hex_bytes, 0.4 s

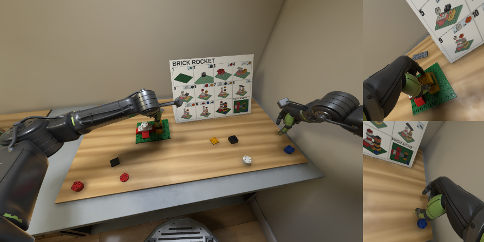R 409 421 373, -1 100 1, 31 0 95, 27, tips 15 17 125, 15 76 125, 7 43 74, -10 40 66, -21 40 59. L -110 451 435, 0 100 1, 18 1 -98, 14, tips 15 -27 124, 15 -66 125, 7 -45 63, -10 -43 56, -22 -42 51. Base. Head -2 46. Camera 525, 0 72 70, 100 0 0

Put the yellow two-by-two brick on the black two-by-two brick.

7FC7F57F9800800800B628008008008008008008008008008008008008008008007FF81983C81080F804FFF800800800800800800800800800800800800800800800800800800800800
